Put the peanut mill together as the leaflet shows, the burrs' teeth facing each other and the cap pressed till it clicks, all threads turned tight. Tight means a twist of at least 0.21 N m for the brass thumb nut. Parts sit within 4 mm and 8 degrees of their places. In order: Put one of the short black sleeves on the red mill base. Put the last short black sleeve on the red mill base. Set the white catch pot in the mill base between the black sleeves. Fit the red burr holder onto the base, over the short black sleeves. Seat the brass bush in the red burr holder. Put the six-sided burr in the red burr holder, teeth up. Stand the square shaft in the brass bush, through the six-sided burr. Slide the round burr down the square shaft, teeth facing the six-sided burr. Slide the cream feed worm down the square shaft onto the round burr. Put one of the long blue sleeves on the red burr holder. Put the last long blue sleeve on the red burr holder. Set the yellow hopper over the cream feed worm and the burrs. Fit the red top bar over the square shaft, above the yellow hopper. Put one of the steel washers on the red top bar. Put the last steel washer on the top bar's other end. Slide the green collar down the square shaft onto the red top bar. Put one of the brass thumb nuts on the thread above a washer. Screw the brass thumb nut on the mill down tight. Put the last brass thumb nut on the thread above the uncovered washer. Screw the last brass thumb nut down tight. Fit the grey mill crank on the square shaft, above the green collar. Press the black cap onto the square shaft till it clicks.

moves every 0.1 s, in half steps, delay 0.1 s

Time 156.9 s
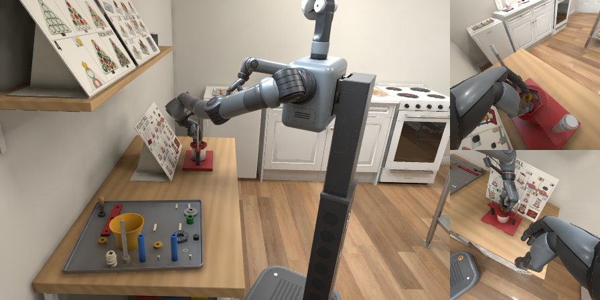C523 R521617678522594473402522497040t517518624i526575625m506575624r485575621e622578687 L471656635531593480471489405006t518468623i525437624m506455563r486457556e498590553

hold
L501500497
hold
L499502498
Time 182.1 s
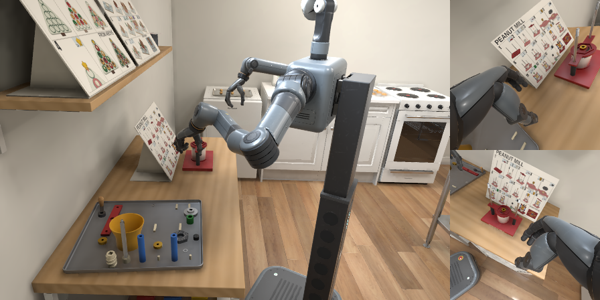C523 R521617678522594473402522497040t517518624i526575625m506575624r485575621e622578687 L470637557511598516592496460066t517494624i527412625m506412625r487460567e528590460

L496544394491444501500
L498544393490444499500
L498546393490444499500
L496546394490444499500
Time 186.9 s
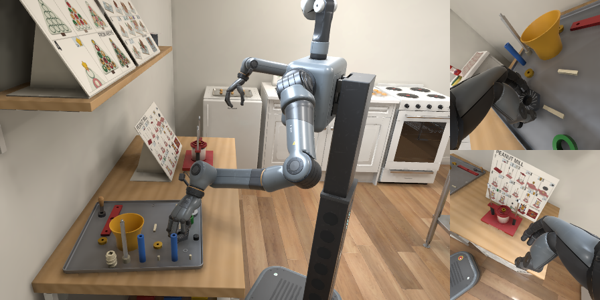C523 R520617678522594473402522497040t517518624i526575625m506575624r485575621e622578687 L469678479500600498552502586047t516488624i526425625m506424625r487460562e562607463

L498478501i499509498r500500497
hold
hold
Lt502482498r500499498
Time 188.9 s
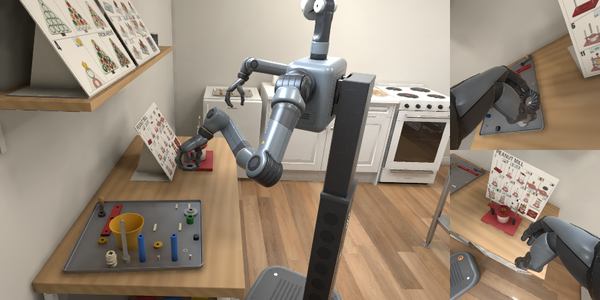C523 R520617678522594473402522497040t517518624i526575625m506575624r485575621e622578687 L470644547498600499594502535047t517488624i526425625m506424625r486457556e535613474

L503456608502532499500e438510567
L502456609502532499500e440508570
L502456609502530499500e441504576
L502454607502530499500
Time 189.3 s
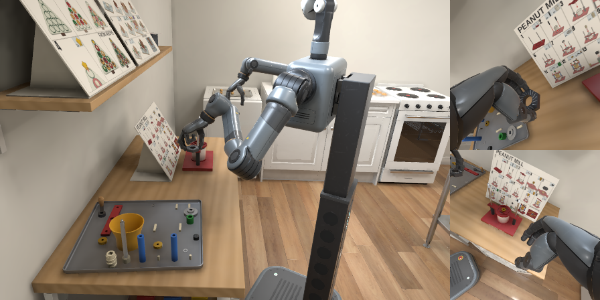C523 R520617678522594473402522497040t517518624i526575625m506575624r485575621e622578687 L471634572499600500599501512047t517488624i526425625m506424625r486457556e521615489

L502454607502532499500
L502454609503532501500
L502456609503530501500
L502454609502530499500
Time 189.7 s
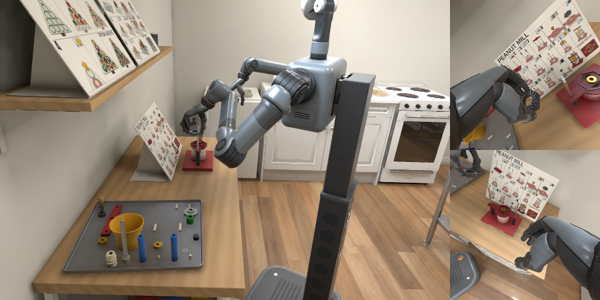C523 R520617678522594473402522497040t517518624i526575625m506575624r485575621e622578687 L471623599499600500599501485047t517488624i526425625m506424625r486457556e507613513

L502454609502530499500e462468580
L502458609503532501500
L502464609503532501500
L500496596502528499500
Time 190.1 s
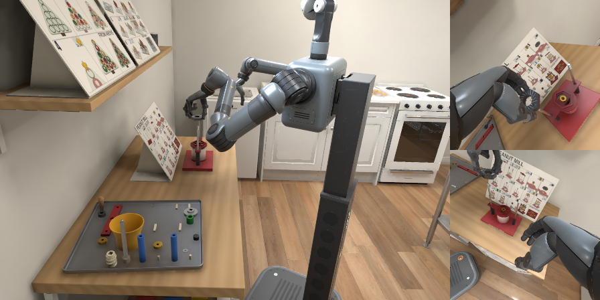C523 R520617678522594473402522497040t517518624i526575625m506575624r485575621e622578687 L472615621499600500594501465047t517488624i526425625m506424625r486457556e501607527

L500548573502522499500
L501592544503514501500
L501612516e520528483
L500614500e520528476
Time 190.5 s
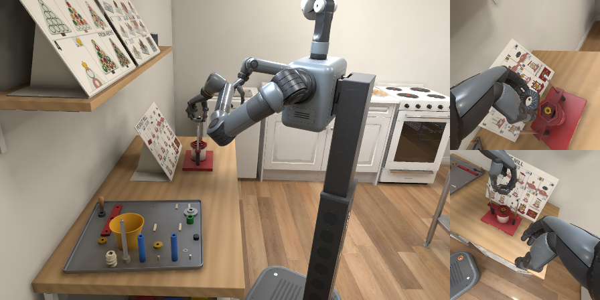C523 R521617679522594473402522497040t517518624i526575625m506575624r485575621e622578687 L472628635500600500587500451047t517488624i526425625m506424625r486457556e502605536

L499604494
L500586496
L501562497
L501536497
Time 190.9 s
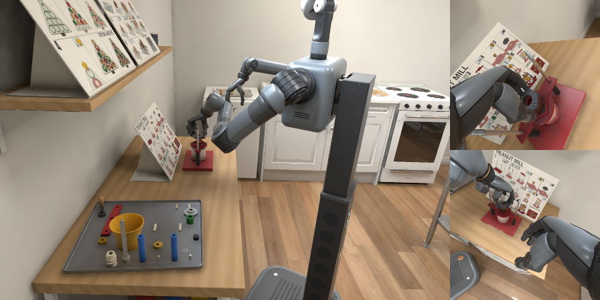C523 R520617678522594473402522497040t517518624i526575625m506575624r485575621e622578687 L472648635500600501588501452047t517488624i526425625m506425625r486457556e506611533

hold
hold
L499500498
hold
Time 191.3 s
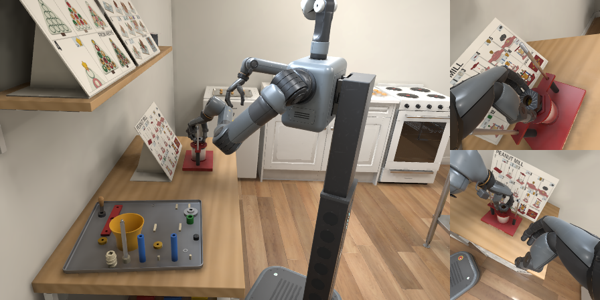C523 R520617678522594473402522497040t517518624i526575625m506575624r485575621e622578687 L472651635500600501588501452047t517488624i526425625m506425625r486457556e507612532

hold
L503500501
L503504501499500503500
L501506502
L500506500
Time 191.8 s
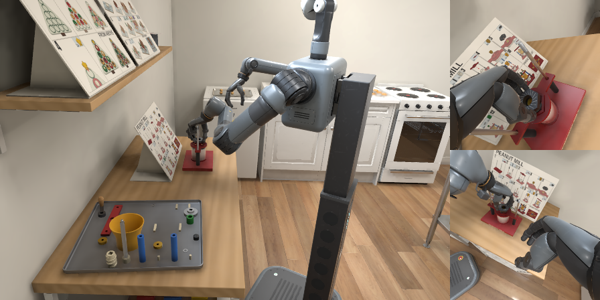C523 R520617678522594473402522497040t517518624i526575625m506575624r485575621e622578687 L472652635499600501588502452047t517488624i526425625m506424625r486457556e507612532

L500506500
L502508499
L502506499
L500506500
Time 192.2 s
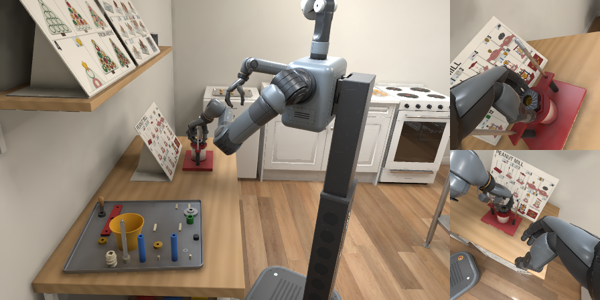C523 R520617678522594473402522497040t517518624i526575625m506575624r485575621e622578687 L472654635498600501588502452047t517488624i526425625m506424625r486457556e508612532

L500504500
L500498500
hold
hold
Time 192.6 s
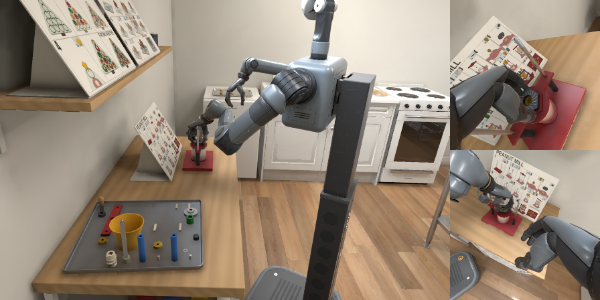C523 R521617678522594473402522497040t517518624i526575625m506575624r485575621e622578687 L472654635498600501588502452047t517488624i526425625m506425625r486457556e508613532

hold
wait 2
L500500500t501485498i500507499m500507498
Lt500494500i500503500m500503500
Lt500501500i500499500m500499500
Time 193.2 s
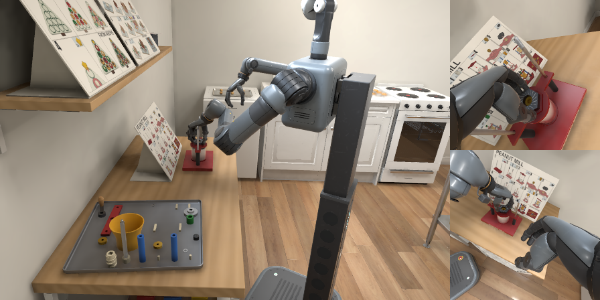C523 R521617678522594473402522497040t517518624i526575625m506575624r485575621e622578687 L472654635498600501588502452047t517488624i526425625m506425625r486457556e508613532

L502500499t500501500
Lt500501500i500498500m500498500
Lt500502500i500498500m500497500
Lt500504500i500495500m500495500
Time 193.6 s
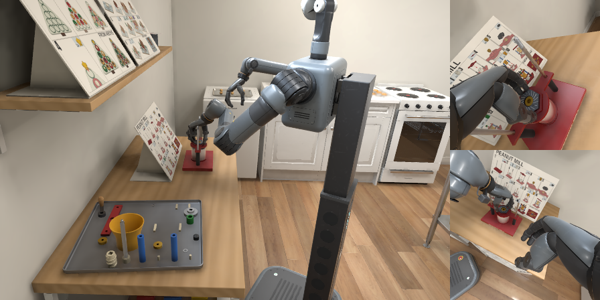C523 R521617678522594473402522497040t517518624i526575625m506575624r485575621e622578687 L472654635498600501588502452050t516490624i526423625m506423625r486457556e508613532

Lt500505500i501491500m500491500r500501505
Lt500502500m500493500
Lr500501505
L500498500t501499500i500499500r500501505
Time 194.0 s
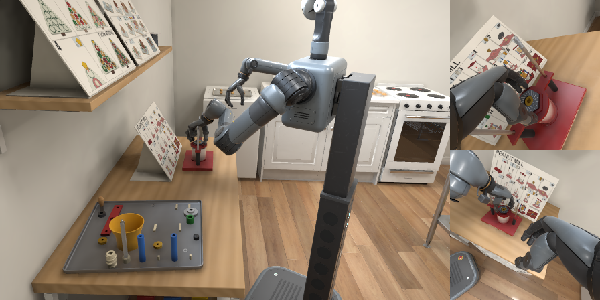C523 R520617678522594473402522497040t517518624i526575625m506575624r485575621e622578687 L472654635498600501588502452062t516494624i527415625m506415625r487458560e508613532

L500484500r500501505
L500466500r500501504
L500472500t500499500
Lr500501501
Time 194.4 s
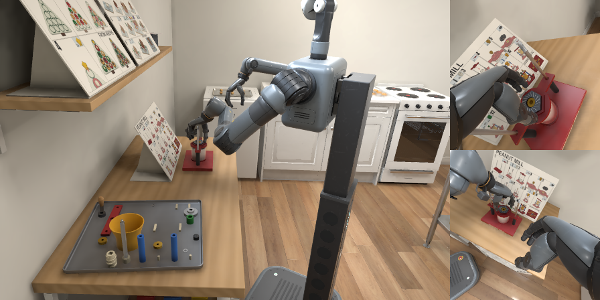C523 R520617678522594473402522497040t517518624i526575625m506575624r485575621e622578687 L472651635498600501588502452063t517493624i527414625m506414625r487459565e507612532

L500498500
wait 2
Lt500501500i500498500m500503499
Lt500507500i501492501m500517492
Lt500514500i501485500m500533477
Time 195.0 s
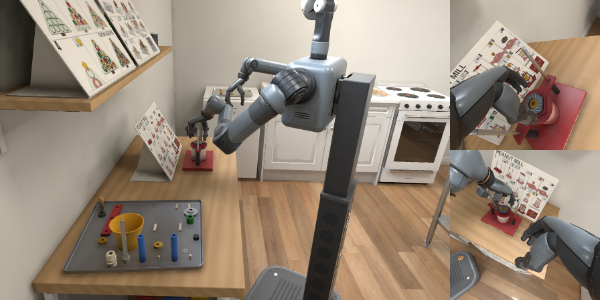C523 R521617678522594473402522497040t517518624i526575625m506575624r485575621e622578687 L472649635498600501588502452062t517493624i527413625m506416624r487460566e507612533

Lt500518498i501484499m500535461
Lt500514498i501489498m500524460
Lm500511473
hold
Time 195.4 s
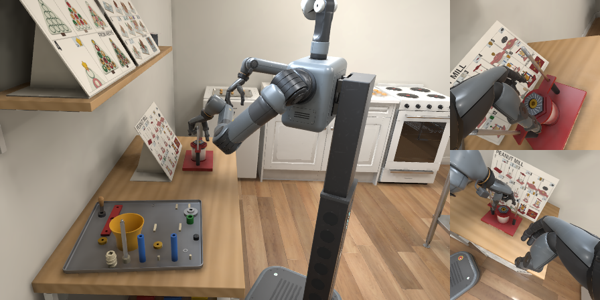C523 R521617678522594473402522497040t517518624i526575625m506575624r485575621e622578687 L472649635498600501588502452069t517511622i529396624m506454582r487460566e507612533

Lm500501496
hold
Lm500500499
L502498499t500498500i500501500
L502480499t500493502i499506501
L500452500t500488502i499510500
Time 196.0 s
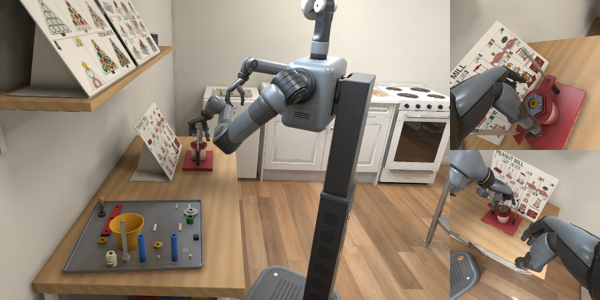C523 R521617678522594473402522497040t517518624i526575625m506575624r485575621e622578687 L472649635498600501588502452069t517513622i529398625m506456575r487460566e507612533

L500420500t500485500i499508499
L498394497t500487495e476472510
L495390477502498499500t500489491i499506493e473472498
L490404450502494499500t500489485i499510486
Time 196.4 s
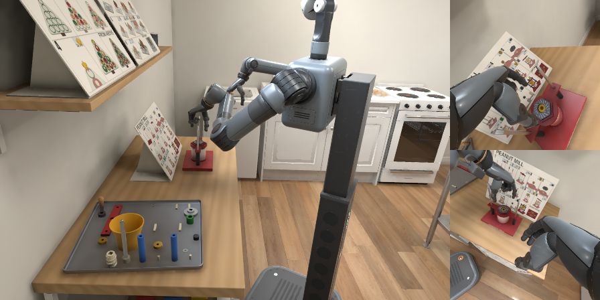C523 R521617678522594473402522497040t517518624i526575625m506575624r485575621e622578687 L472633635498600502588502452047t517497623i528410625m506456575r487460566e504608534

L483440419503490498500t500489488i499511485
L477478394504488500500t500489492i499510489
L474504382504486500500t500490497i499510496
L473514380506486499500t500494499i499510499
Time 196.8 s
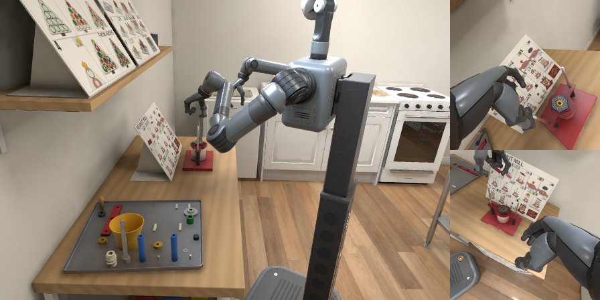C523 R521617678522594473402522497040t517518624i526575625m506575624r485575621e622578687 L469619619498600505591503458027t517483608i527423610m506456575r487460566e502608523

L473516380506486499500i499505500e533510393
L476516381503486498500i499504500e538502394
L477516383503486498500e547500401
L475516384504484500500t500499500e555498405
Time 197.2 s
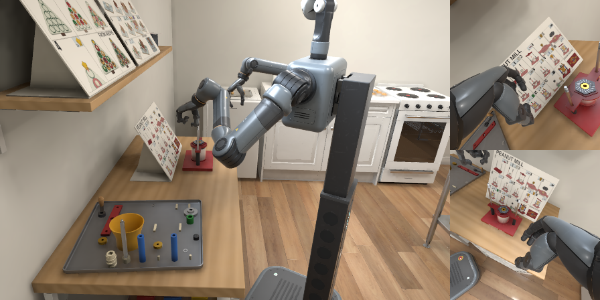C523 R520617678522594473402522497040t517518624i526575625m506575624r485575621e622578687 L463622593499600509595504468017t517477607i526431609m506456575r487460566e510611499

L475516384506484499500t500501500
L475516384506486499500t501498500i500504499m500500499r500500499
L475514384504486500500t500498500i500499500m500500501r500500501
L476514385504486500500t500497500i500502499m500500499r500499500
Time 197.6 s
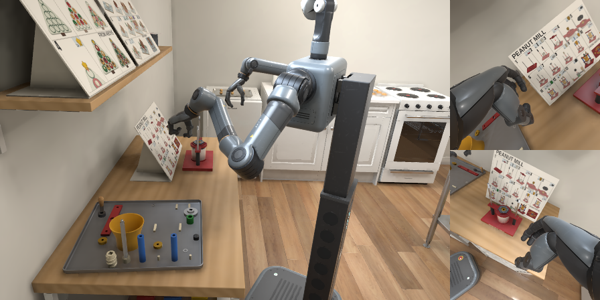C523 R520617678522594473402522497040t517518624i526575625m506575624r485575621e622578687 L457626567499599514598504479015t517477607i526434609m506456575r487460566e523610479

L476516385504486500500t500499500i500498500m500500501r500500501
L475516384504486500500
L474516382506486499500
L474516382506484499500
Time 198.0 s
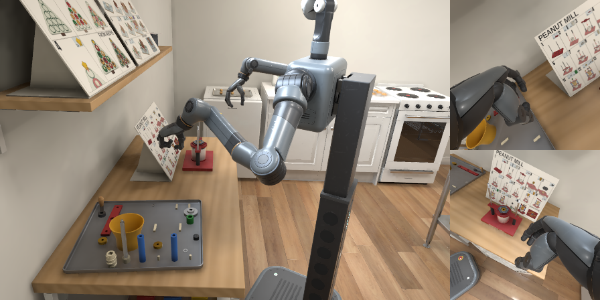C523 R521617678522594473402522497040t517518624i526575625m506575624r485575621e622578687 L452629541497598518599505490013t517475607i526434609m506456575r487460567e539607467

L475514384504484500500e548486475
L475514384504486500500e541484479
L474514385506486499500e534488486
L475516384506484499500e526490489
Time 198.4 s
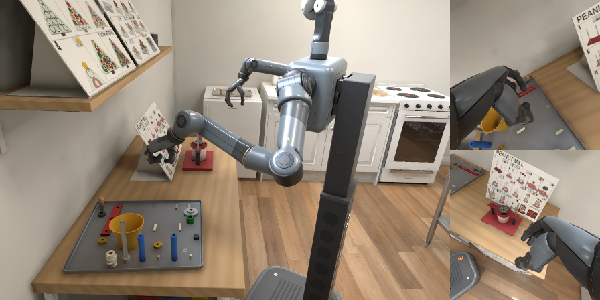C523 R521617678522594473402522497040t517518624i526575625m506575624r485575621e622578687 L446632515496597523600504501013t517475607i526433609m506456575r487460567e550604462

L475516384504484500500
L474514382504486500500
L475514384504486500500
L475514384506486499500
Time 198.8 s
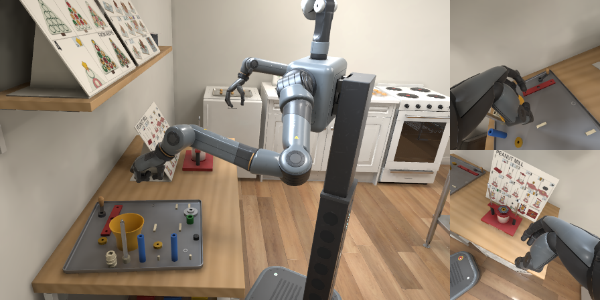C523 R521617678522594473402522497040t517518624i526575625m506575624r485575621e622578687 L440635490494596527599502512013t518475607i526433609m506456575r487460567e555602459

L475514384506484499500
L475514384504484500500
L477514390504486500500
L479512405504488500500
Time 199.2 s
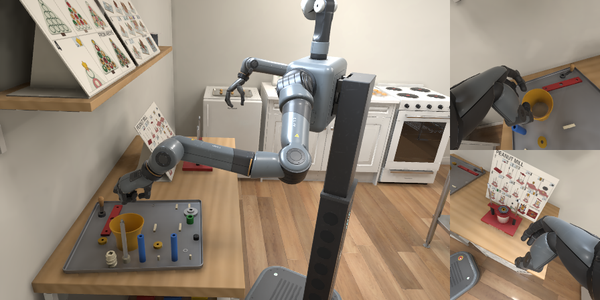C523 R521617678522594473402522497040t517518624i526575625m506575624r485575621e622578687 L435639464492595531597500523014t518475607i526433609m506456575r487460567e552600458

L485516430503490501500
L490520457501494502500
L496514479
L500506496
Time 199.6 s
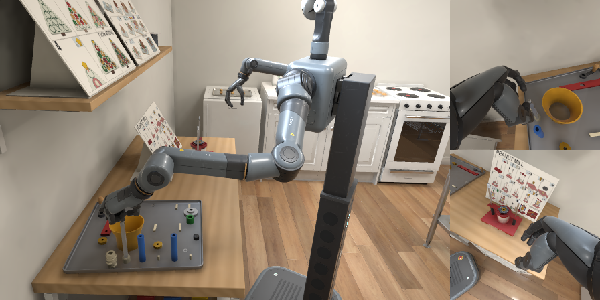C523 R520617678522594473402522497040t517518624i526575625m506575624r485575621e622578687 L431643448490594533595499530014t518475607i526433609m506456575r487460567e547599458

hold
L501500502
hold
L500498500500492500500
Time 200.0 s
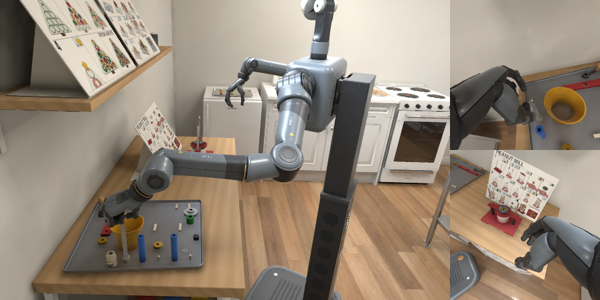C523 R521617678522594473402522497040t517518624i526575625m506575624r485575621e622578687 L431643447490594533595500530014t518475607i526433609m506456575r487460567e547599459

L502494499500482500500
L503492501500474500500
L503492501500470500500
L503500501500474500500e510510505
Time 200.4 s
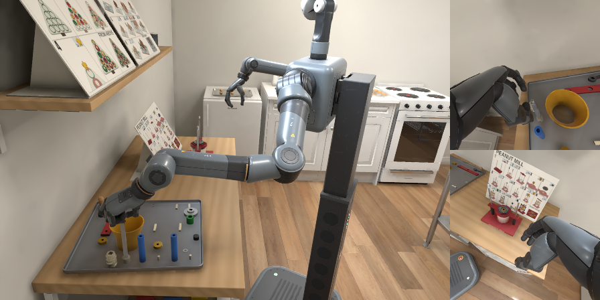C523 R520617678522594473402522497040t517518624i526575625m506575624r485575621e622578687 L431642447486594532591500542014t518475607i526433609m506456575r487460567e549600459

L501510502500482500500
hold
L500504500500498500500
hold
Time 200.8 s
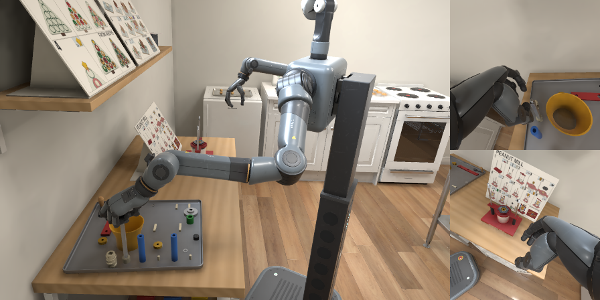C523 R521617678522594473402522497040t517518624i526575625m506575624r485575621e622578687 L431643447482594529584500554014t518475607i526433609m506456575r487460567e550602460

hold
L499510503497510499500
L497520507497522499500
L495528508500528500500
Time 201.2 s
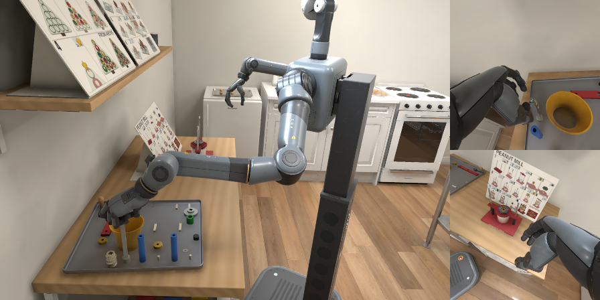C523 R521617678522594473402522497040t517518624i526575625m506575624r485575621e622578687 L431645447484594529587500549014t518475607i526433609m506456575r487460567e550602460

L495530508500526500500
L496528505500518500500
L499526503500508500500
L500520500
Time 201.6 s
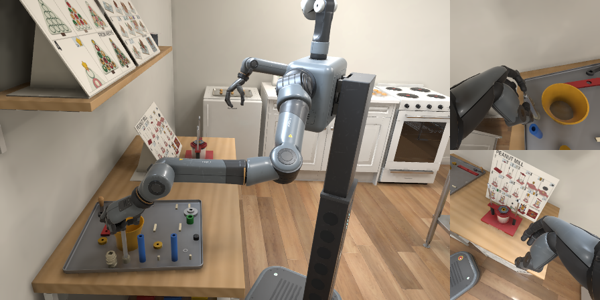C523 R520617678522594473402522497040t517518624i526575625m506575624r485575621e622578687 L430651449489594532594500535014t518475607i526433609m506456575r487460567e547601460

L502514499
L502508499
hold
hold
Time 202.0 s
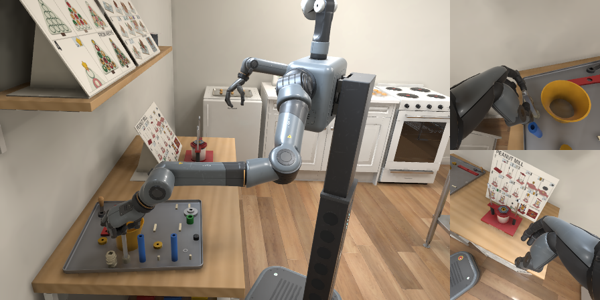C523 R521617678522594473402522497040t517518624i526575625m506575624r485575621e622578687 L431654449489594531594500534014t518475607i526433609m506456575r487460567e547602461

hold
Lt500495500i500505500
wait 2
Li500505500
Lt500499500i500505500
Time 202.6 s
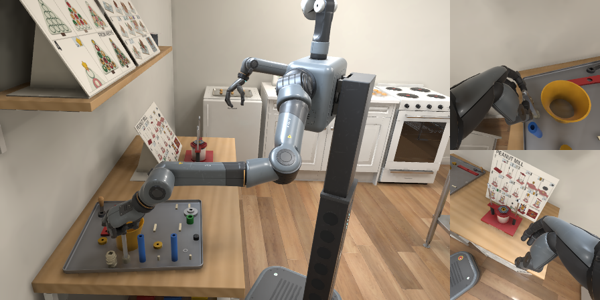C523 R521617678522594473402522497040t517518624i526575625m506575624r485575621e622578687 L430654449489594531594500534007t518470607i525438609m506456575r487460567e547602461

Lt500499500
Lt500498500i500505500
Lt500497500i500505500
Lt500496500
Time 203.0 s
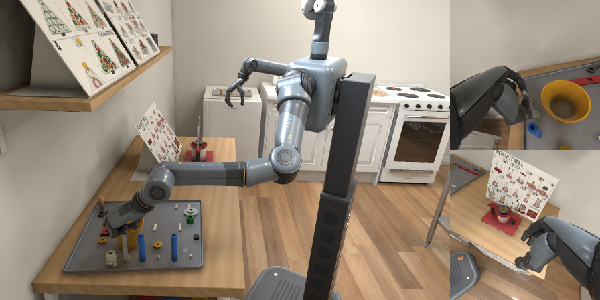C523 R521617678522594473402522497040t517518624i526575625m506575624r485575621e622578687 L430654449489594531594500534003t518469608i525443609m506456575r487460567e547602461

Lt500499499i500501499m500500499
Lt501494497i500505496m500500497r500500498
Lt501490495i499509494r500500497
L500496500t501489495i499510494m500500497
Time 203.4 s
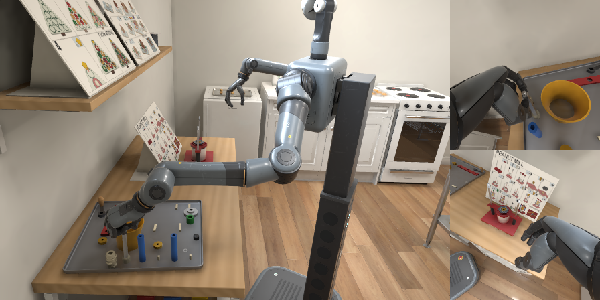C523 R521617678522594473402522497040t517518624i526575625m506575624r485575621e622578687 L431654449489594531594500534001t517468607i525445609m506456574r487460567e547602461

L501490502t501489495i499511494m500500497r500500497
L500482500t502488495m500500497r500500497
L500474500502502499500m500500497r500500497
L500470500m500500497r500500497
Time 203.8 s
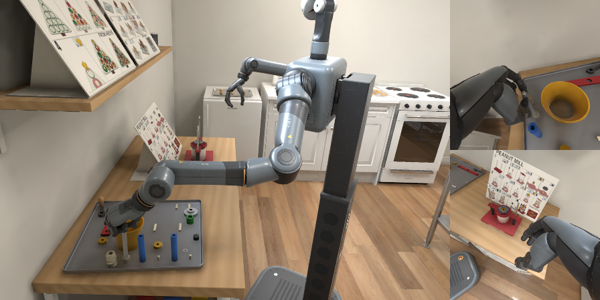C523 R520617678522594473402522497040t517518624i526575625m506575624r485575621e622578687 L430652449489594531594500535000t517467607i525445609m506456570r487460563e547601460

L500468500501500502500
L501470502m500500497r500500497
L500472500
L498480501m500500497r500499498
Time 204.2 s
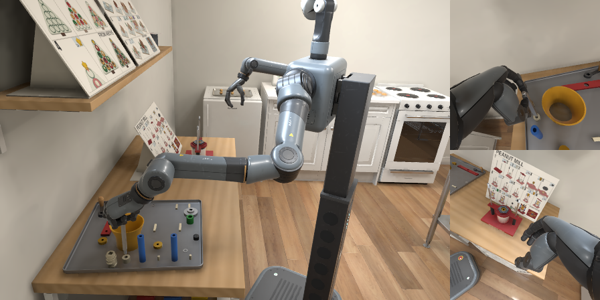C523 R520617678522594473402522497040t517518624i526575625m506575624r485575621e622578687 L430646449488594532594500534000t517467608i525445609m506456567r487460560e547599459

hold
L500498500
Lm500499498r500499499
hold
L503486501
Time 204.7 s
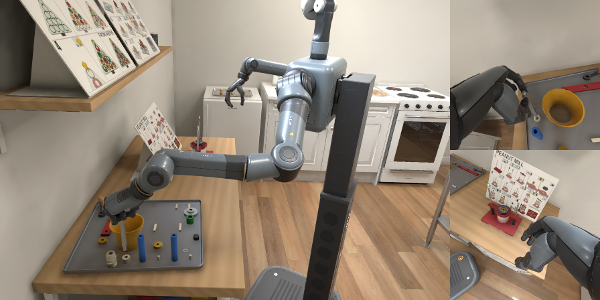C523 R520617678522594473402522497040t517518624i526575625m506575624r485575621e622578687 L430644449488594533594500534000t517467608i525445609m506456564r487459558e547599458

L503464501
L506442513
L514426534
L524432563502502499500e528486488
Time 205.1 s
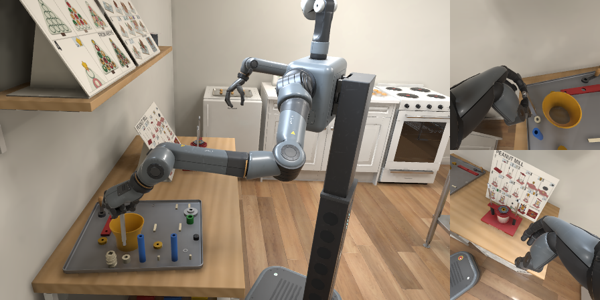C523 R520617678522594473402522497040t517518624i526575625m506575624r485575621e622578687 L431637450488594533594500534000t517467608i525445609m506455563r487458557e548597457

L537464590
L542488606
L544496609501500497500
L542494610
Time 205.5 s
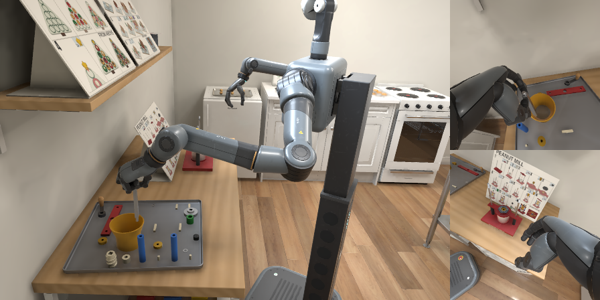C523 R521617678522594473402522497040t517518624i526575625m506575624r485575621e622578687 L438627468489594533594499534000t517467608i525445609m506455563r487458557e556597456

L543496608
L544494609502502499500e514510508
L544494609e506508506
L544494609501502497500
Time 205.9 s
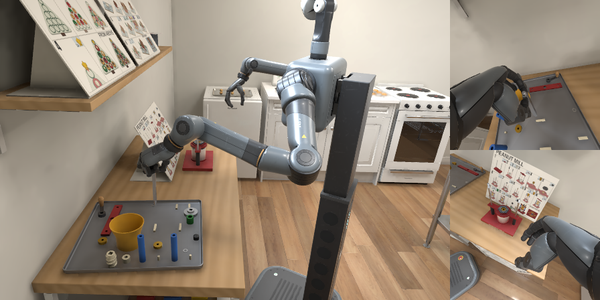C523 R520617678522594473402522497040t517518624i526575625m506575624r485575621e622578687 L447626492489594533594499534000t517467608i525445609m506455563r487458557e561601458

L544494609
L541494609502502499500
L540494607
L537496590501502497500e469510510
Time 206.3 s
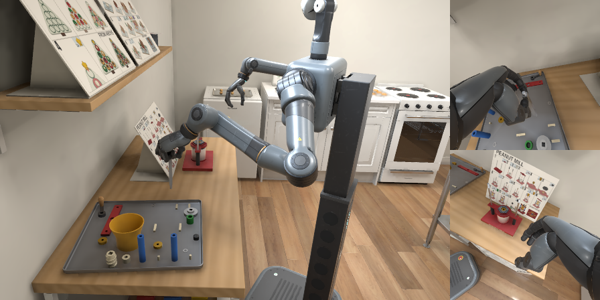C523 R520617678522594473402522497040t517518624i526575625m506575624r485575621e622578687 L457625516490594533594498533000t517467608i525445609m506455563r487458557e559604461

L526496561e475504506
L516496542e488530526
L515498536e509584584
L516500537502500499500e518604618
